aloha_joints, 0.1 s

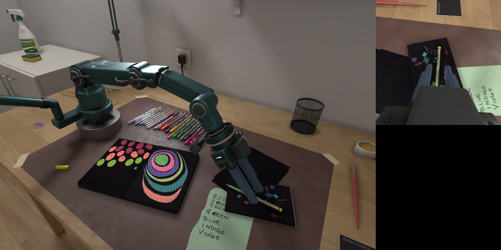R joints -6 76 29 -6 37 9, 565 5 29, 62 1 -79, 1 -100 0, 26. Camera 626 -341 434, -48 68 -56, 82 57 -2
[-0.105, 1.329, 0.507, -0.097, 0.645, 0.152, 0.33]

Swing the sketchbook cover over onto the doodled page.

[-0.105, 1.288, 0.413, -0.083, 0.779, 0.133, 0.33]
